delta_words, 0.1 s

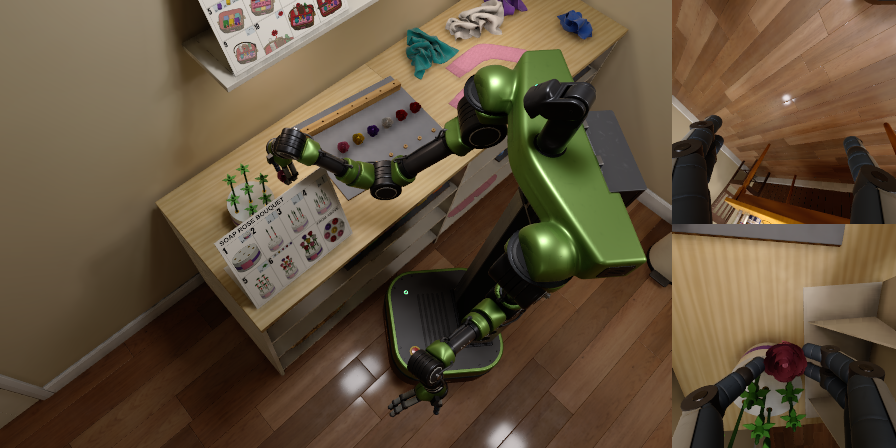R -164 1358 901, 2 100 -2, 68 -3 -73, 38, tips 0 -28 145, 12 28 146, -12 27 147. L 249 1563 190, -30 88 -37, 94 33 2, 126, tips 0 75 145, 12 -74 147, -12 -74 147. Base. Camera 2367, 1 88 47, 100 -1 0

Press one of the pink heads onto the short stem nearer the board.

R left 44 up 14 near 45 ccw 1 close 15t500507499i500494499m500495499 L right 0 tipaway 0 B500500500
